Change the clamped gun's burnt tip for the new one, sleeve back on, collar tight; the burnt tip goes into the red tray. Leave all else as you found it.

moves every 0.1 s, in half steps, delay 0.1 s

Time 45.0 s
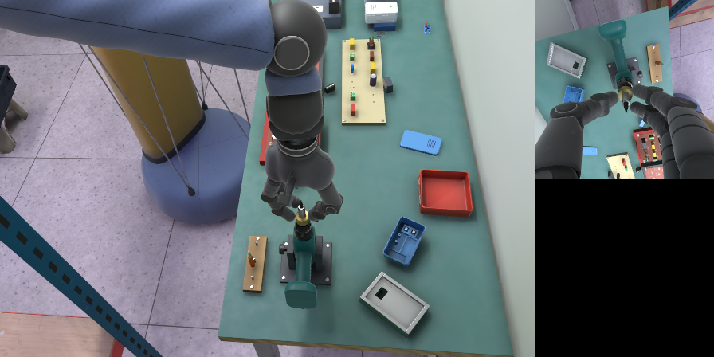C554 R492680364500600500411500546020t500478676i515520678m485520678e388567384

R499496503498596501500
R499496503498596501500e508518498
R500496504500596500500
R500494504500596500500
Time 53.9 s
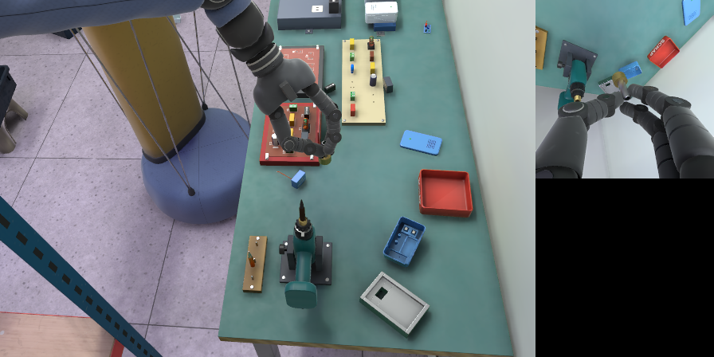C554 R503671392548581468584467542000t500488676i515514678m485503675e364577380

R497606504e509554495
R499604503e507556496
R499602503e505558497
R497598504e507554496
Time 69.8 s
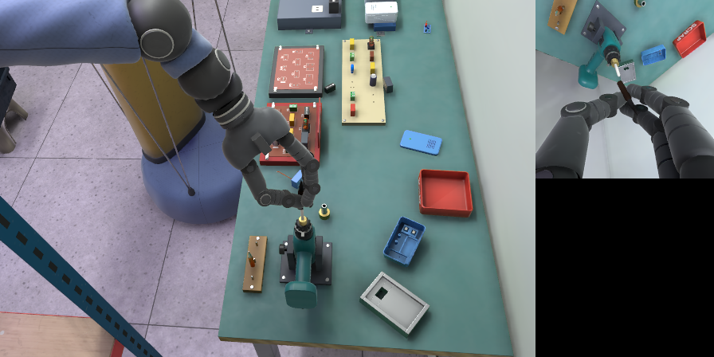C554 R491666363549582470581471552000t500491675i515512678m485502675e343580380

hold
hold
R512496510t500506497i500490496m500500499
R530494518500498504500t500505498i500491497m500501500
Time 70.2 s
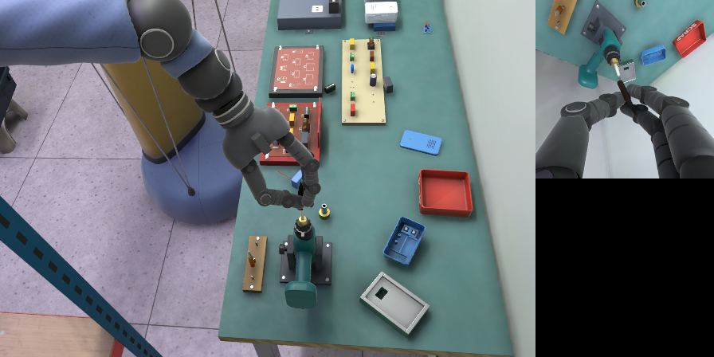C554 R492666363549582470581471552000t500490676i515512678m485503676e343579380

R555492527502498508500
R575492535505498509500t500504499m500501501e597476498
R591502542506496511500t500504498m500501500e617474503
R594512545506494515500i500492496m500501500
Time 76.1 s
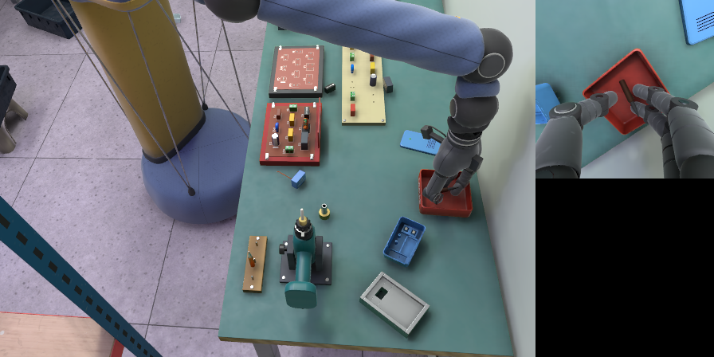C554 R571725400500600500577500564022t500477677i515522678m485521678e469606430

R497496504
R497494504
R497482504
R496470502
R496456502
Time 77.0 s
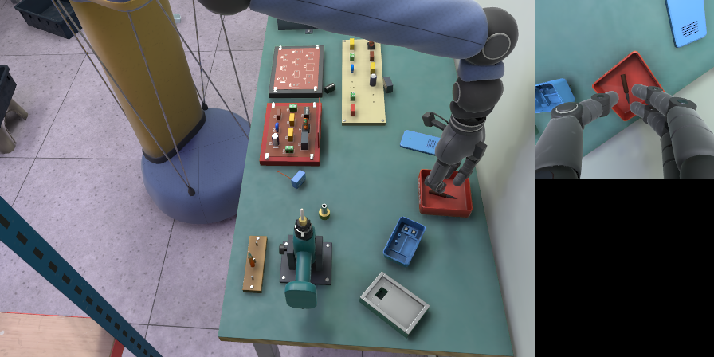C554 R569714400501600499577500563018t500479676i515519678m485520678e465598424

R437470488494510492500t500507497i500494498m500494498e422458426
R427482487493512490500t500501500i500499500m500499500
R419482489493512488500t500498501i500501501
R410482484492514486500i500503501
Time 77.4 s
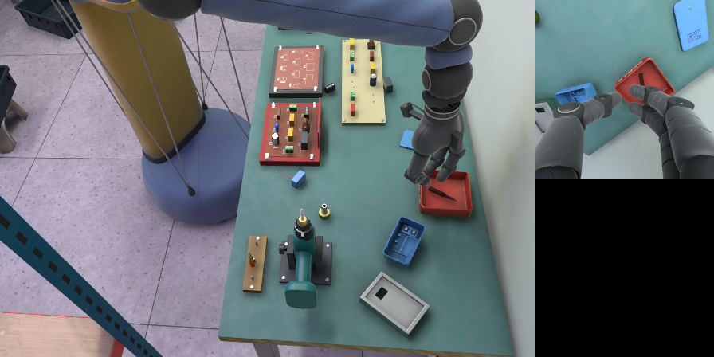C554 R559706398506600494581498559010t500484675i515515677m485517677e447588408

R404478481492516484500m500501501
R399478481490516485500e378488436
R397480480489516483500
R397480480489516483500
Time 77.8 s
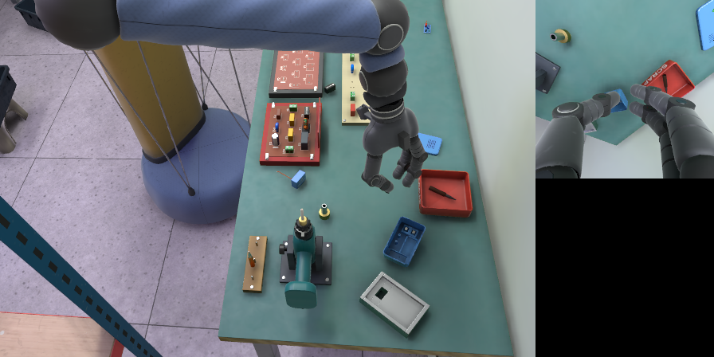C554 R537702393518597484587492549015t500481676i515518678m485518678e420585391

R397480480490516485500
R399478481490516485500e385502466
R399480481490516485500e381498473
R398480479489516483500e384504478
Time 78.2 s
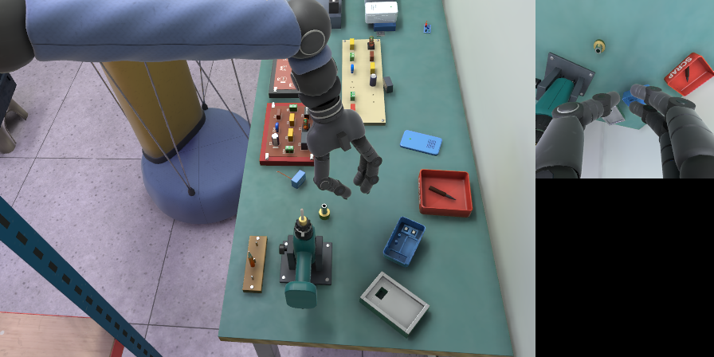C554 R515697388528592473591484539015t500481676i515518678m485518678e393584382

R397484478489516483500e380512483
R398488475489516483500e378516488
R402498466491514487500e385518493
R408512459494510492500
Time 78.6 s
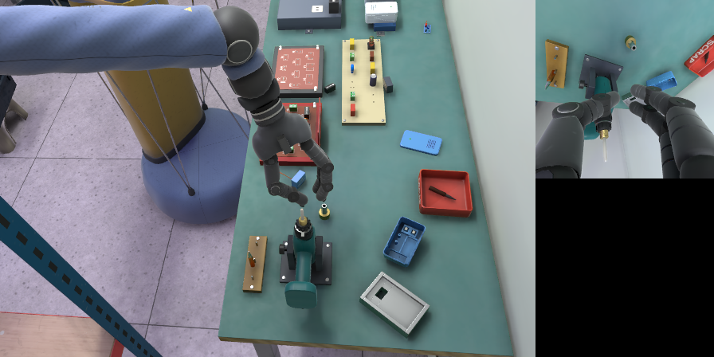C554 R493694382535585462592475530015t500481676i515518678m485518678e366585379

R413526451
R420534448
R429536447499500498500e407524509
R439534453e422518510
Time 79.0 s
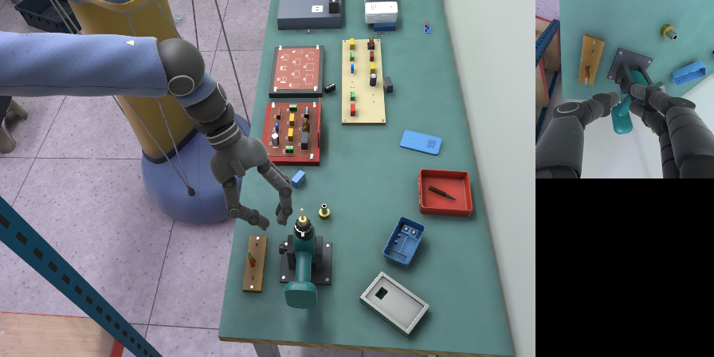C554 R476698373537583458593473526015t500481676i515518678m485518678e343591380

R453524464
R469518476
R484510491
R495500498
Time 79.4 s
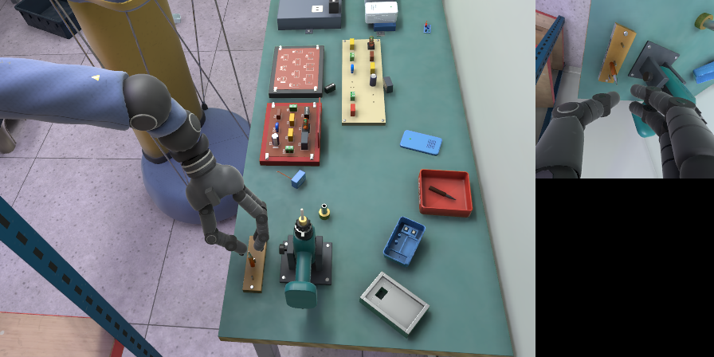C554 R463706363537583457592472527015t500481676i515518678m485518678e330594382

hold
hold
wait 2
R502496504
R504496503
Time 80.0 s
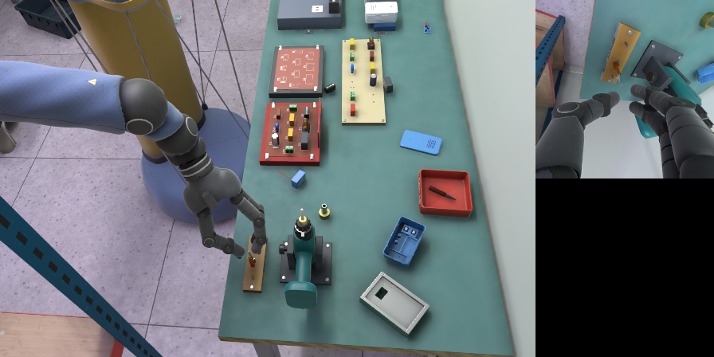C554 R462707362537583457592472527015t500481676i515518678m485518678e329594382

hold
hold
hold
R496508502
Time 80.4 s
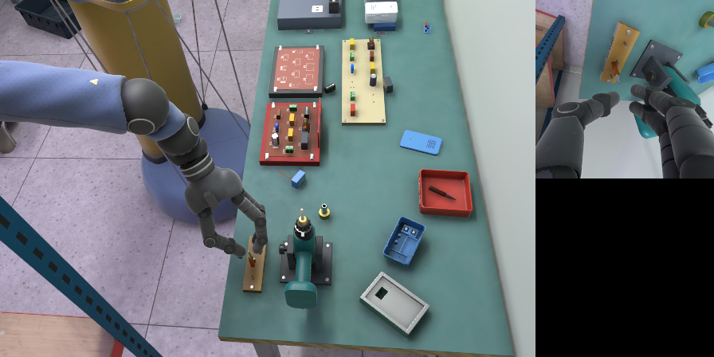C554 R463707362537583457592472527015t500481676i515518678m485518678e330594382

R496522500
R496536500
R496540502
R497536504
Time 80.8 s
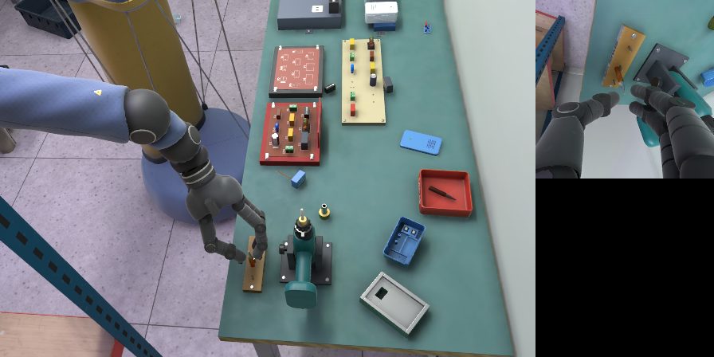C554 R462713362537583457592473526015t500481676i515518678m485518678e330596382

R500528504e511506499
R500522504
R501516502
R499510503
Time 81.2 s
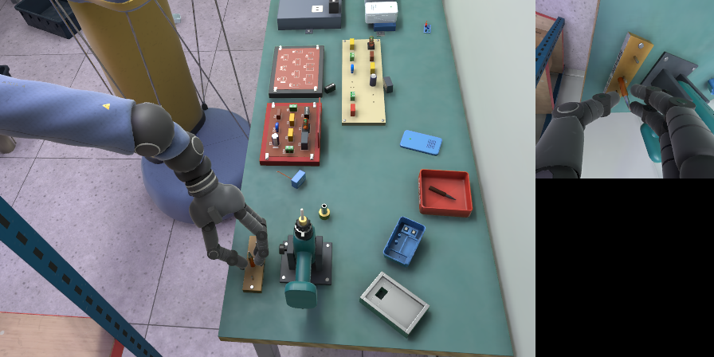C554 R462720362537583457592472527015t500481676i515518678m485518678e332597381

R499500503
hold
hold
Rt500503500i500496500m500495500
Rt500504500
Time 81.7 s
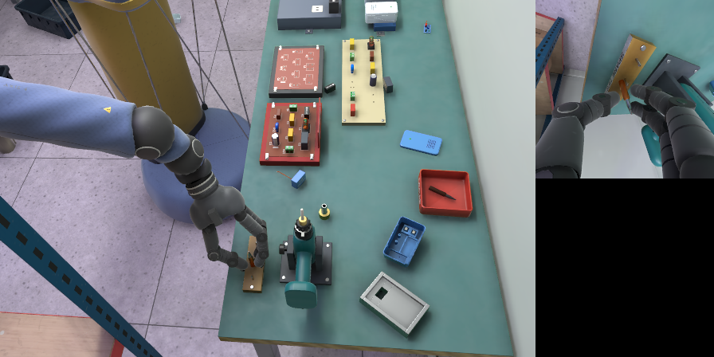C554 R462721362537583457592472527015t500481676i515518678m485518678e333598381

Rt500504500i500496500m500495500
Rt500504500i500495500m500494500
Rt500504500m500495500
Rt500504500i500495500m500494499
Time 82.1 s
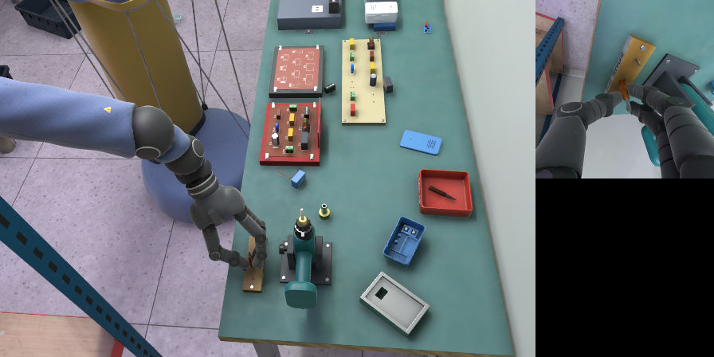C554 R462721362537583457592472527006t500485676i515514678m485513678e333598381

Rt500501499i500499499m500499499
Rt500504498i500496498m500497498
Rt500508496i500493496m500495497
Rt500509496i500492496m500494497
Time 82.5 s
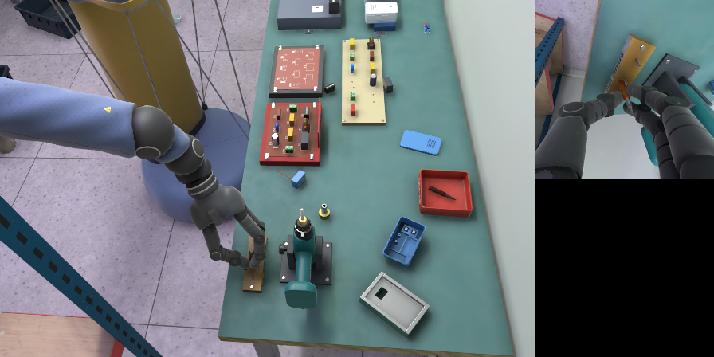C554 R462721362537583457592472527001t500487676i515512678m485508677e333598381

Ri500491497
hold
Rt500506498m500498500
hold
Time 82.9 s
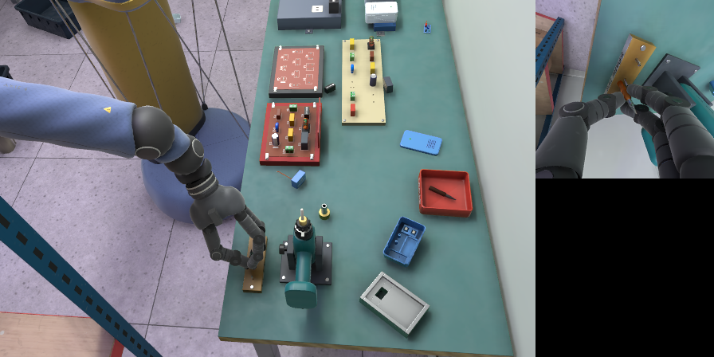C554 R462721362537583457592472527000t500489675i515512678m485504675e333598381

Ri500490496
R499494503
R499486503
R501476502
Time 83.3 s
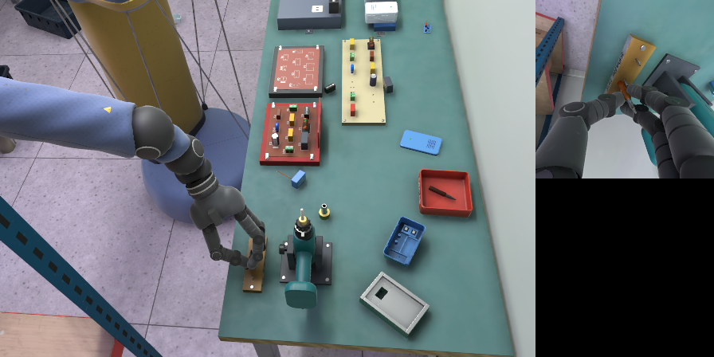C554 R462720362537583457592472527000t500489675i515512678m485503676e332598381

R501468502
R499462503500498500500
R499450503502494499500
R501432502505490497500
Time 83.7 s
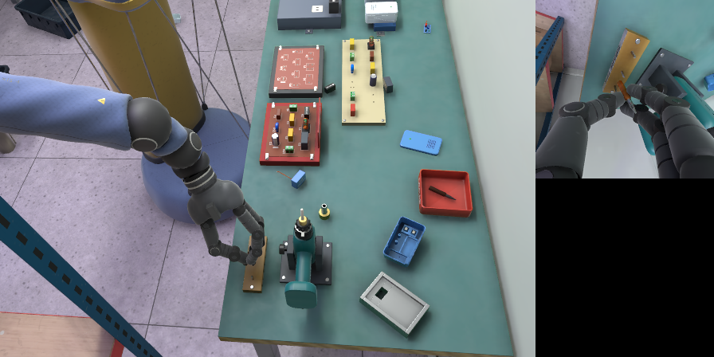C554 R462716362537582458592472527000t500489675i515512678m485503676e330597382

R498414501506488494500
R498402501506484494500e445478516
R500394500506484494500e449476516
R503392501508484494500e450482517
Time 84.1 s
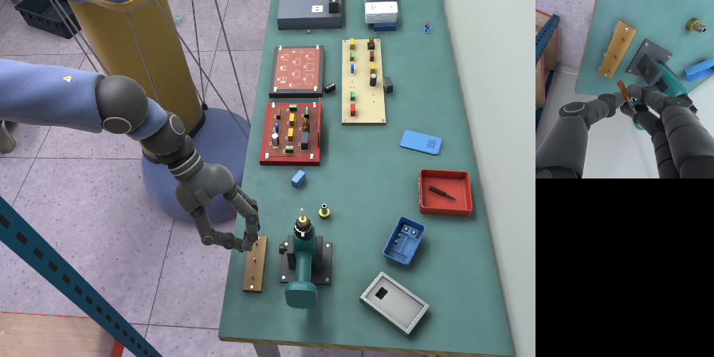C554 R462698362544583465588468534000t500489675i515512678m485503676e320593384

R503396501508482494500e459490513
R509398500506482494500e470488512
R532408501506484494500
R558424503507488496500
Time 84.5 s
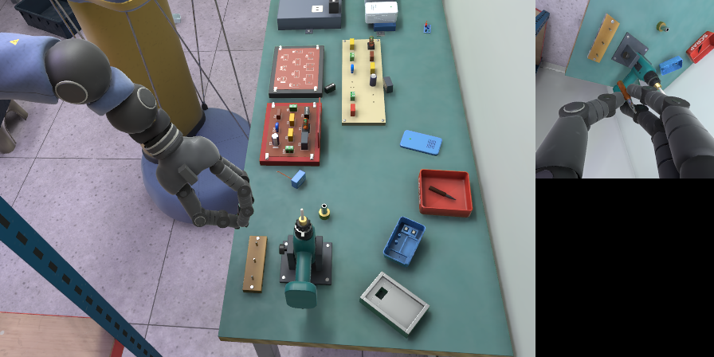C554 R463675362552582475582462544000t500489675i515512678m485503676e311589387

R582456506504492498500
R595484508
R591500508e586482479
R574500506
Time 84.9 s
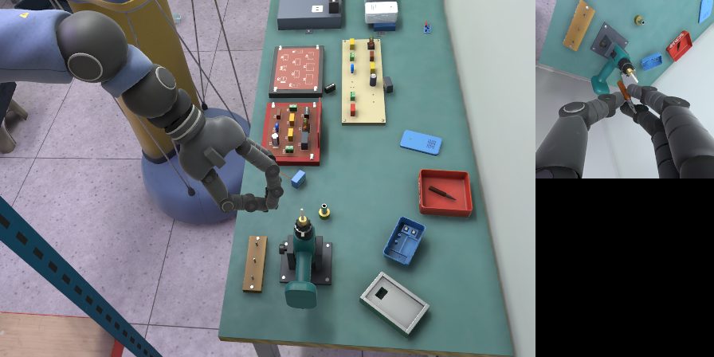C554 R479666362554582481578459548000t500489675i515512678m485503676e325585383

R544504506
R521512505
hold
hold
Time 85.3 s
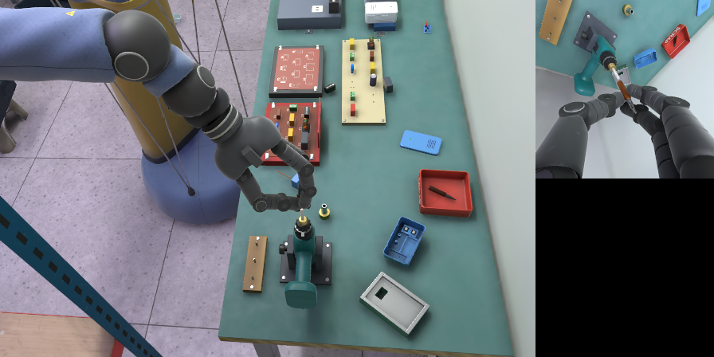C554 R490668362554582481578459547000t500489675i515512678m485503676e336583381

Ri500489495m500498499
hold
R502498504
R500502504498500501500
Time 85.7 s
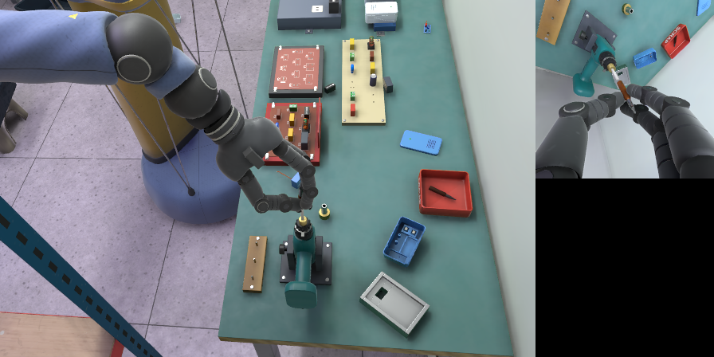C554 R491668363555582481578459548000t500489675i515512678m485503675e336583381

R500506504
R500506504
R500506504
R499506503
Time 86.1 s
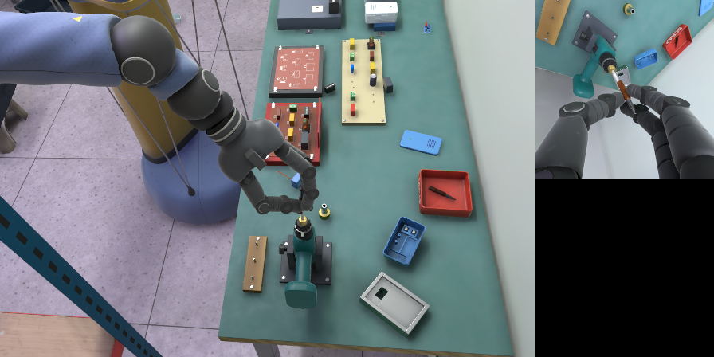C554 R491670363554582480578460548000t500489676i515512678m485503675e337583381

R499508503
hold
hold
hold
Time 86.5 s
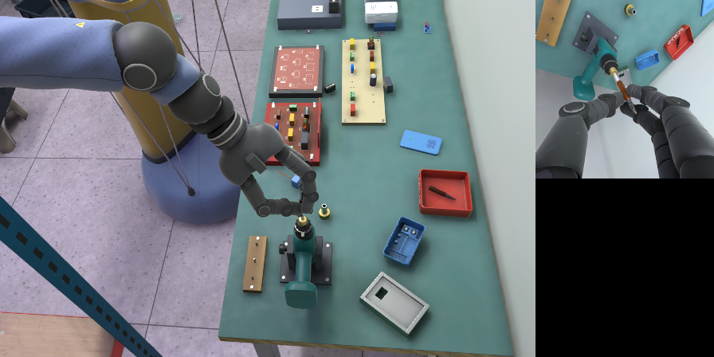C554 R491672363554582480578460548000t500489676i515512678m485503675e337584381

R499504503
R499512503
R499516503
R499516503
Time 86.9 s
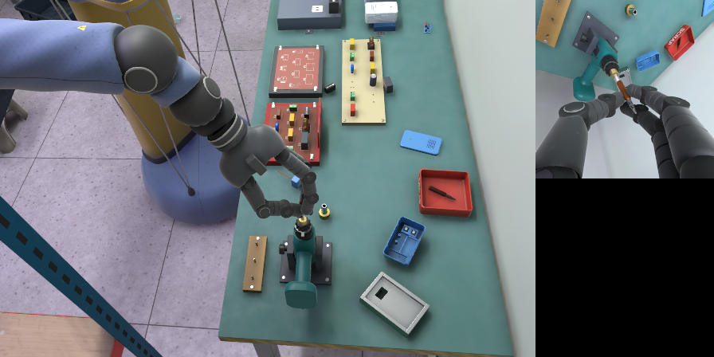C554 R491673363554582480578460548000t500489676i515512678m485503675e337585381

R500516504
R500514504
R500510504
R499508503e506502499
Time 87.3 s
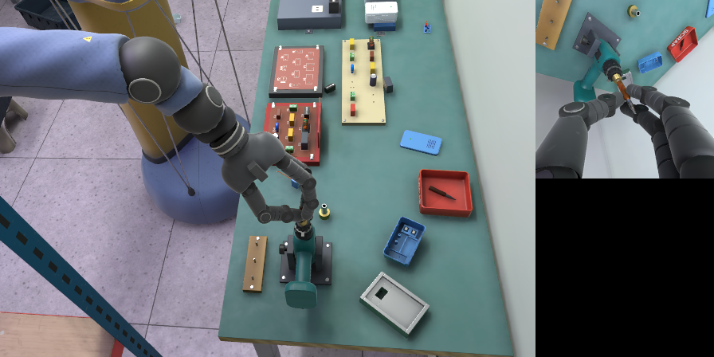C554 R491678363554582480578460548000t500489676i515511678m485503675e337586381

Re504496500
hold
hold
hold
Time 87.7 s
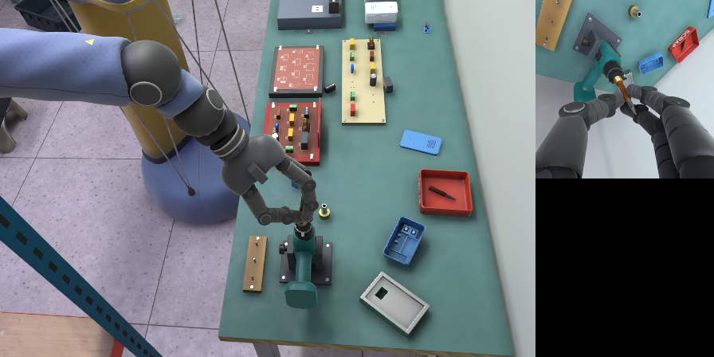C554 R491679363554582480578460548000t500489675i515512678m485503675e338586381

R499496503
hold
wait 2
R499496503
hold
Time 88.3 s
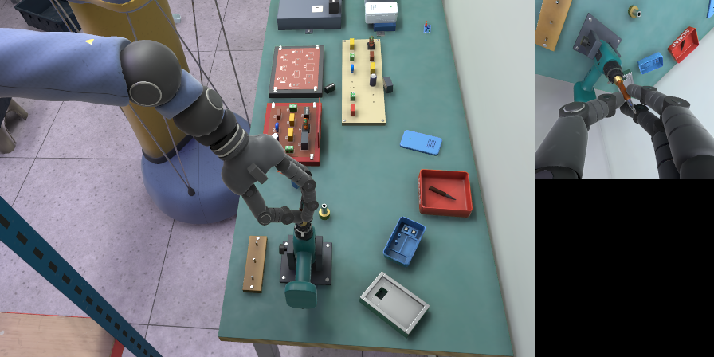C554 R491678363554582480578460548000t500489675i515512678m485503675e338586381

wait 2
Rt500505498i500492497
R500498504t500501500i500498500m500499500
R502500504t500499500i500501500m500501500
Rt500498500i500502500m500503500
